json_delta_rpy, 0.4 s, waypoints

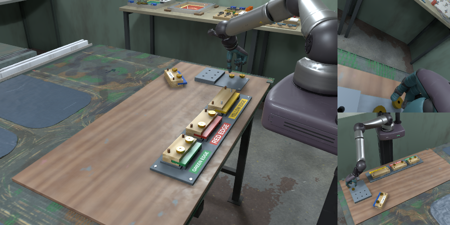R 544 -463 52, 0 0 -100, -19 -98 0, 20, tips 15 23 124, 15 71 125, 6 43 74, -10 40 66, -22 39 60. Base. Camera -96 808 602, 55 -67 -50, -77 -64 1

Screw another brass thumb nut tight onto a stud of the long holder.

{"arm": {"position": {"x": 4.4, "y": 2.5, "z": -31.3}, "rotation": {"roll": -0.2, "pitch": 0.0, "yaw": -5.1}, "thumb": {"thumb_x": 0.5, "thumb_y": -0.3, "thumb_z": 0.0}, "index": {"index_x": -0.1, "index_y": -0.3, "index_z": -0.1}, "middle": {"middle_x": -0.1, "middle_y": 0.1, "middle_z": 0.3}, "ring": {"ring_x": 0.0, "ring_y": 0.1, "ring_z": 0.0}, "little": {"little_x": 0.3, "little_y": 0.0, "little_z": 0.1}}, "base": {"forward": 0.0, "left": -0.1, "turn_left": 0.0}}
